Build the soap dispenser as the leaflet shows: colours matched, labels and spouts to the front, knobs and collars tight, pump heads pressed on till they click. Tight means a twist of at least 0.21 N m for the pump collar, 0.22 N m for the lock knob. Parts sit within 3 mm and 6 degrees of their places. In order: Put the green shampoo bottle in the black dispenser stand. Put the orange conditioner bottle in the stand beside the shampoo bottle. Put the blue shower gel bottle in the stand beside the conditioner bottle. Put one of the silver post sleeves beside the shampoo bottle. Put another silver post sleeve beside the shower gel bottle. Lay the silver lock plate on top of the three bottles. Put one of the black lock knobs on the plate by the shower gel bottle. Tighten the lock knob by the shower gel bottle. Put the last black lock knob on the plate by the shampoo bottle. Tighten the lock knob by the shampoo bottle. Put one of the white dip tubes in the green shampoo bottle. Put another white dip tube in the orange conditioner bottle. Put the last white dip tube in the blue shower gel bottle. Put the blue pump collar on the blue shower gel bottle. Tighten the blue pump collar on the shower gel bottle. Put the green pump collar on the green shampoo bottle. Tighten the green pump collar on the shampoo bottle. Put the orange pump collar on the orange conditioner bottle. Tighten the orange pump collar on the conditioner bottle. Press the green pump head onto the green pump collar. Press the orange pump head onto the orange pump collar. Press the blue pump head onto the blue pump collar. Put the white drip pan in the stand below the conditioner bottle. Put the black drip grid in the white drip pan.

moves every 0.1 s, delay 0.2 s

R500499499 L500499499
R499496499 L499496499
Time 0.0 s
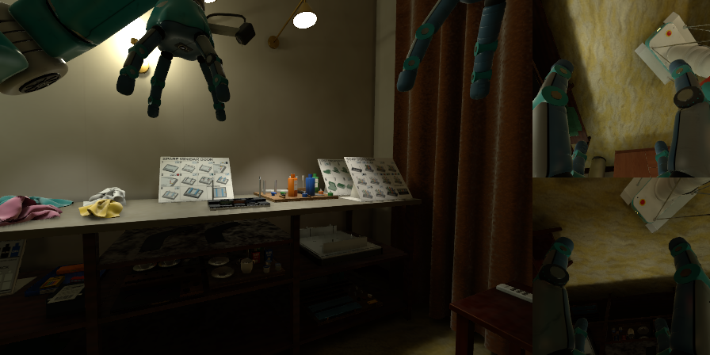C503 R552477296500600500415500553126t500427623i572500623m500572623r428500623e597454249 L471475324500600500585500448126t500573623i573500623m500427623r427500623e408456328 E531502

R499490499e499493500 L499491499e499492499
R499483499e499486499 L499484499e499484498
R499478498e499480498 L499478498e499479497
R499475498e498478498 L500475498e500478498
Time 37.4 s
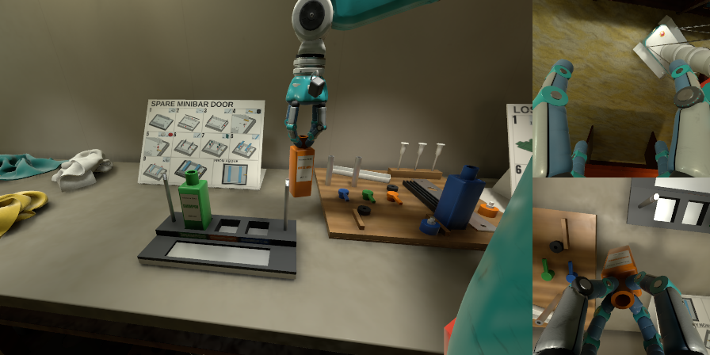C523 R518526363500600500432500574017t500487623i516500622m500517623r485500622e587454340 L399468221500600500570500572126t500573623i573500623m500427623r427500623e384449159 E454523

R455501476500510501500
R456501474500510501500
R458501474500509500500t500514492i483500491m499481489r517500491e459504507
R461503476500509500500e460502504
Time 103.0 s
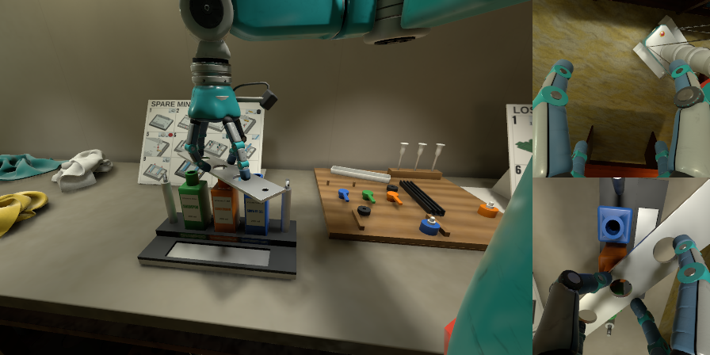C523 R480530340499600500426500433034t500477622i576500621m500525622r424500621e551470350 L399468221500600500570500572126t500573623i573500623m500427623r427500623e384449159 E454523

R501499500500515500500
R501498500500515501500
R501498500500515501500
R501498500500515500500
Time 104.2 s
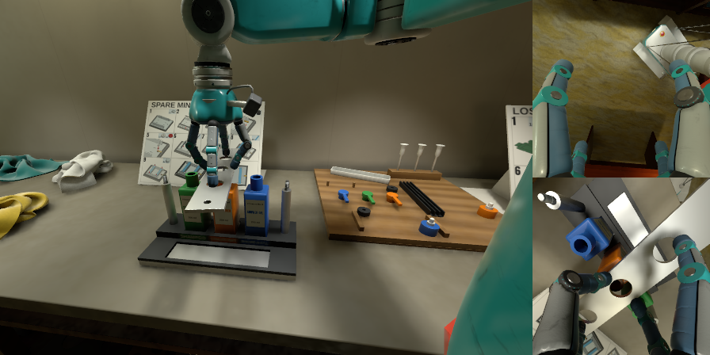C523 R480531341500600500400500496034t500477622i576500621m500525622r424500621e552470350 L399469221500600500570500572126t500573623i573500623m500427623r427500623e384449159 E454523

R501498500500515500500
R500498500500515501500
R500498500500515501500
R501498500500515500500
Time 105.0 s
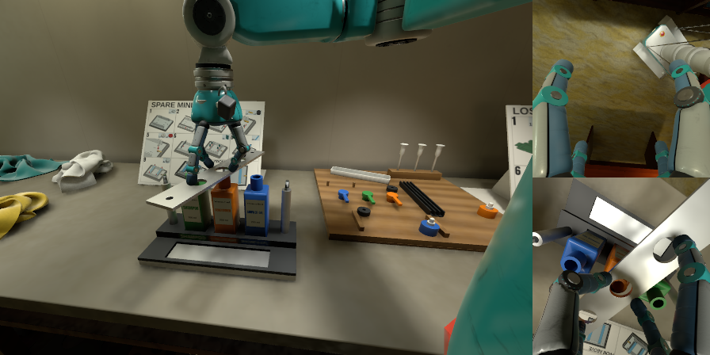C523 R480532341499600500410499544034t500477622i576500621m500525622r424500621e552470350 L399469221500600500570500572126t500573623i573500623m500427623r427500623e384449159 E454523

R500498500500515500500
R501498500500515500500
R501498500500515500500
R501498501500515501500
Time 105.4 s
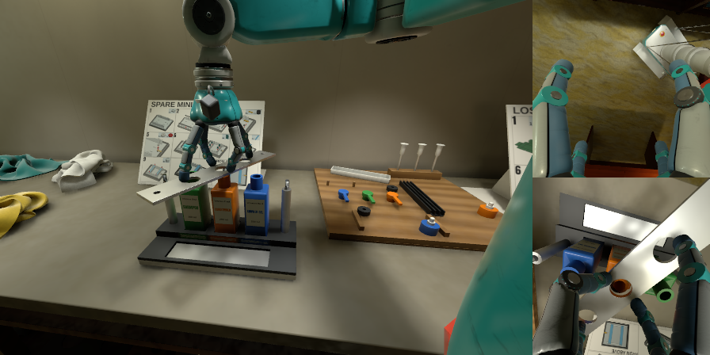C523 R480532342500600500423500563034t500477622i576500621m500525622r424500621e552469350 L399469221500600500570500572126t500573623i573500623m500427623r427500623e384449159 E454523

R501498500500515501500
R501498500500515500500
R500498500500515500500
R500498500500515500500
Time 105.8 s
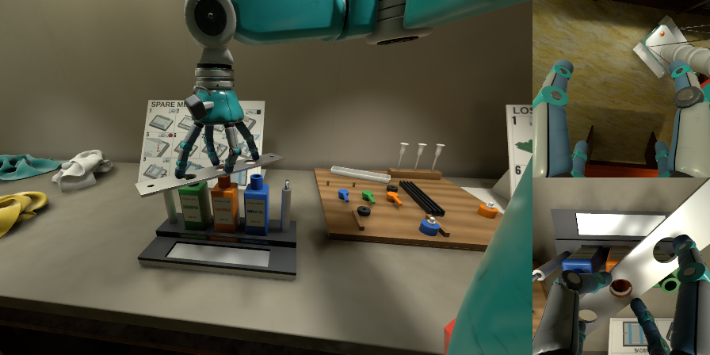C523 R480532342499600500439499579034t500477622i576500621m500525622r424500621e552470350 L399469221500600500570500572126t500573623i573500623m500427623r427500623e384449159 E454523

R501498500500515500500
R501498500500515500500
R501498500500515500500
R501498500500515500500
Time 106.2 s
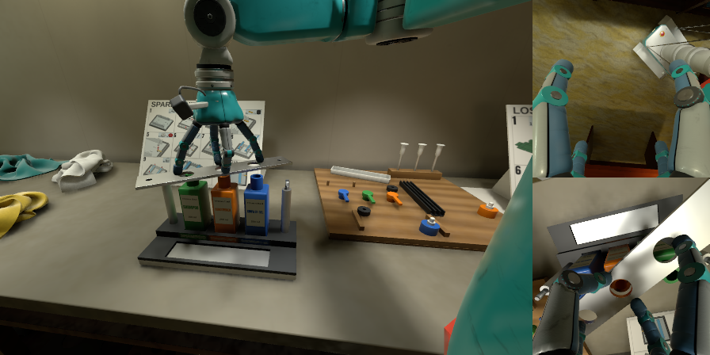C523 R480532342499600500457499590034t500477622i576500621m500525622r424500621e552470350 L399469221500600500570500572126t500573623i573500623m500427623r427500623e384449159 E454523

R501498500500515500500
R501498500500514500500
R501498500500514500500e500497501
R501498500500515500500
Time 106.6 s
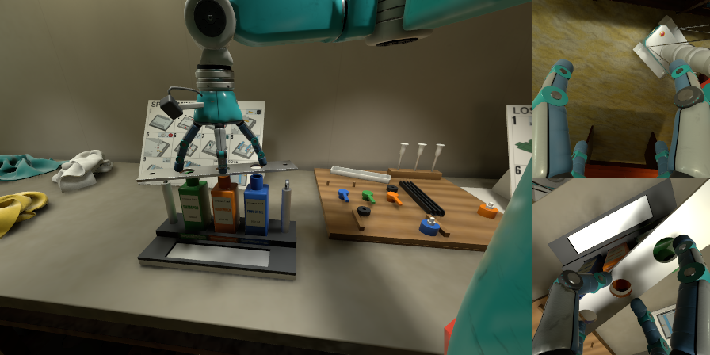C523 R480532343500600500479499598034t500477622i576500621m500525622r424500621e552470350 L399469221500600500570500572126t500573623i573500623m500427623r427500623e384449159 E454523

R500498500500515501500
R500499500500514501500
R501500500500509500500
R501501500
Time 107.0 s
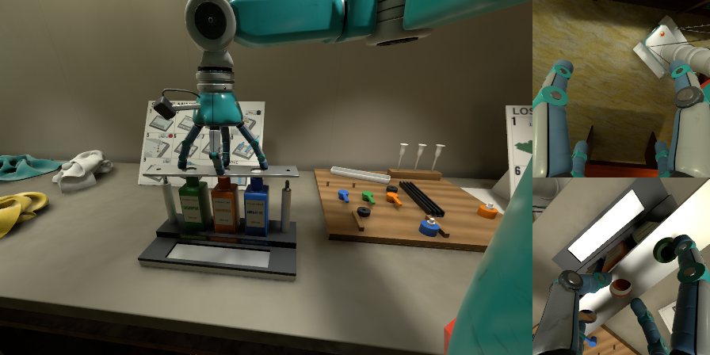C523 R480533343500600500501500600034t500477622i576500621m500525622r424500621e552470350 L399469221500600500570500572126t500573623i573500623m500427623r427500623e384449159 E454523

R500503499
R500503499
R501501499
hold
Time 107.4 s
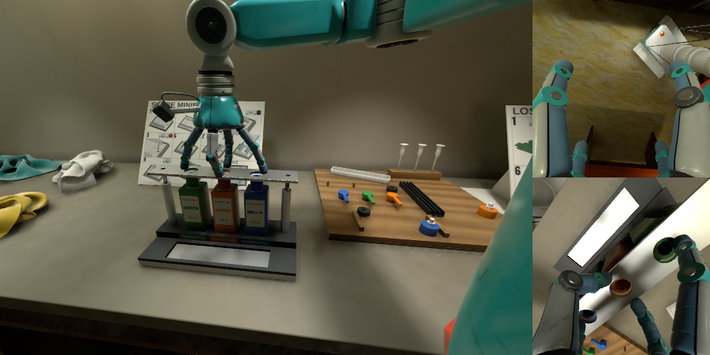C523 R480534343500600500512500599034t500477622i576500621m500525622r424500621e552471350 L399469221500600500570500572126t500573623i573500623m500427623r427500623e384449159 E454523

hold
R501498500500501500500
hold
hold
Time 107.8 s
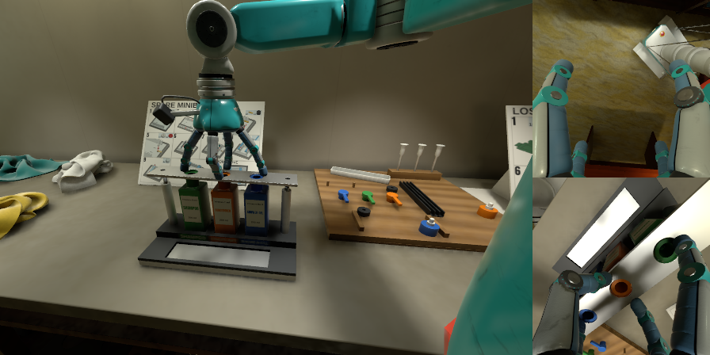C523 R480535343499600501512500599034t500477622i576500621m500525622r424500621e552471350 L399469221500600500570500572126t500573623i573500623m500427623r427500623e384449159 E454523

R501499499
R500501499
R500503499
R501505500
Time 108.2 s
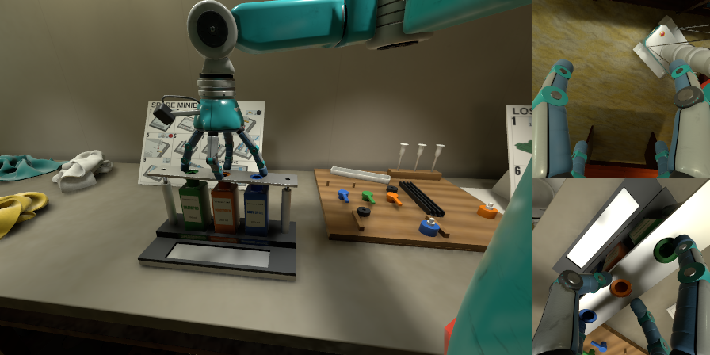C523 R480535343499600501513500599034t500477622i576500621m500525622r424500621e552471350 L399469221500600500570500572126t500573623i573500623m500427623r427500623e384449159 E454523

R501507500
R501509499
R501511500
R500499500499500498500
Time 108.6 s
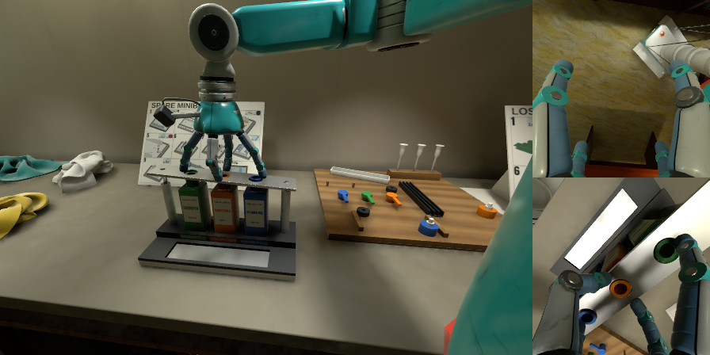C523 R480536343497600501513499599034t500477622i577500621m500525622r423500621e552472350 L399469221500600500570500572126t500573623i573500623m500427623r427500623e384449159 E454523

R500498500
hold
L501498499
hold
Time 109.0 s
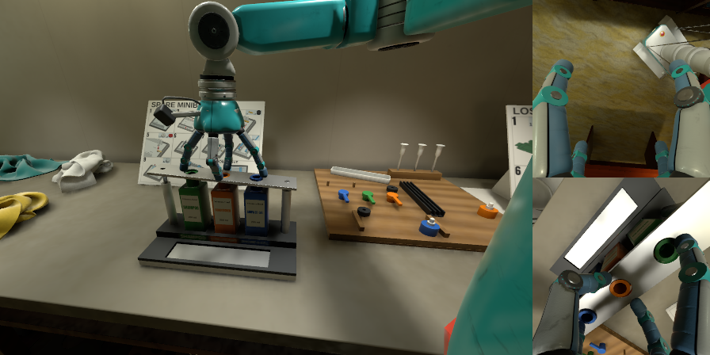C523 R480535343498600501513499599034t500477622i577500621m500524622r423500621e553472350 L399469221500600500570500572126t500573623i573500623m500427623r427500623e384449159 E454523

hold
R501499499
hold
R501498500
hold
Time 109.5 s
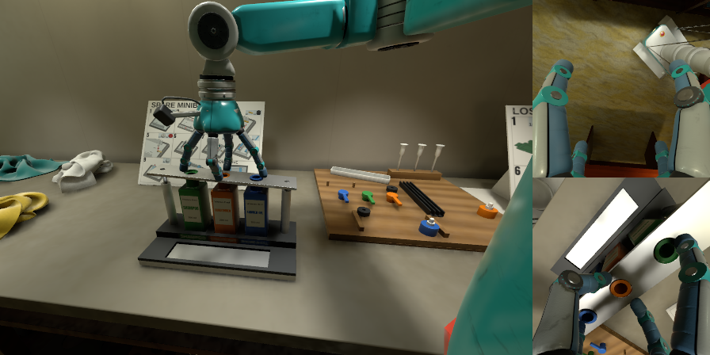C523 R480535343498600501513499599034t500477622i577500621m500525622r423500621e553472350 L399469221500600500570500572126t500573623i573500623m500427623r427500623e384449159 E454523

R501498500500500498500
hold
R501499500499500497500
R501500500
R501501500500500498500
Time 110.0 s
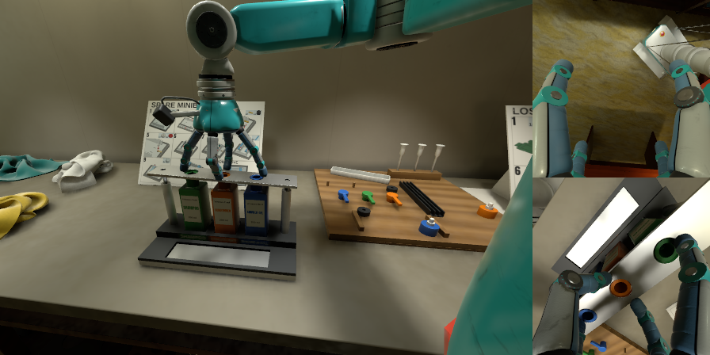C523 R480535343499600501513499599034t500477622i577500621m500525622r424500621e552472350 L399469221500600500570500572126t500573623i573500623m500427623r427500623e384449159 E454523

R501503500500500498500
R501498500500500500500
R501498500499500499500
hold
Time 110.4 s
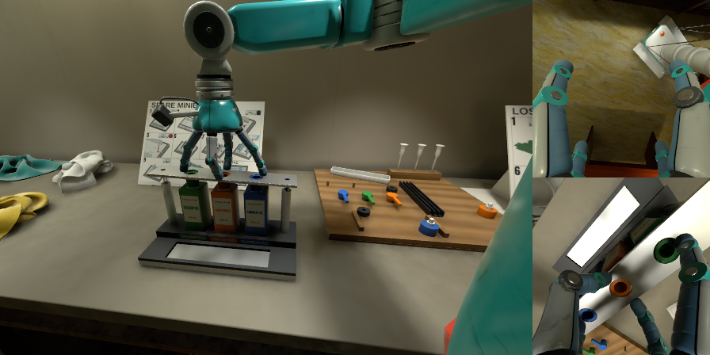C523 R480535343501600501512499599034t500477622i577500621m500524622r424500621e551472350 L399469221500600500570500572126t500573623i573500623m500427623r427500623e384449159 E454523

R500499499500500499500
R501499499
hold
hold
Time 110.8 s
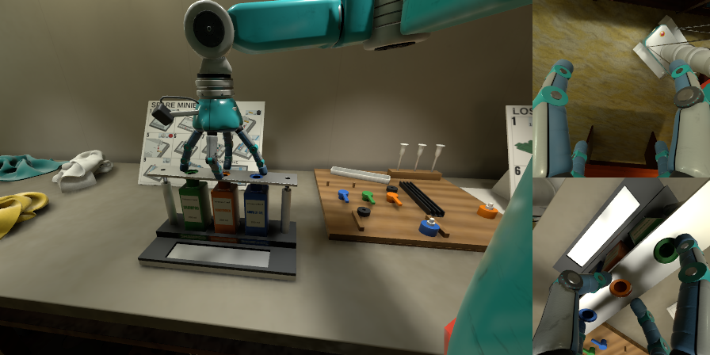C523 R480535343501600501512499599034t500477622i577500621m500525622r424500621e551472350 L399469221500600500570500572126t500573623i573500623m500427623r427500623e384449159 E454523

R501498500500500498500
R501497500
R500497500500501499500
hold
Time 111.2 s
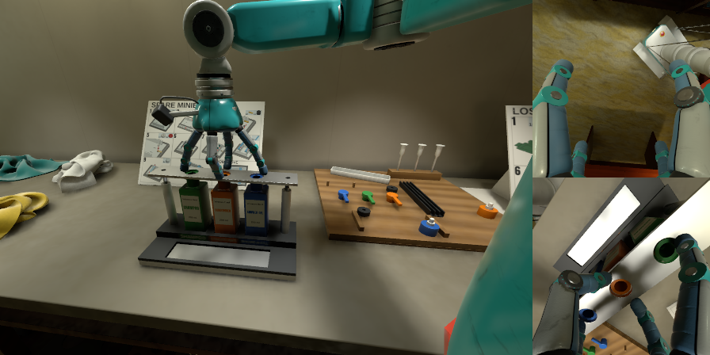C523 R480535343502600501512499599034t500477622i577500621m500525622r424500621e551472350 L399469221500600500570500572126t500573623i573500623m500427623r427500623e384449159 E454523

hold
hold
R501498500500500501500
R501498500500500502500
hold
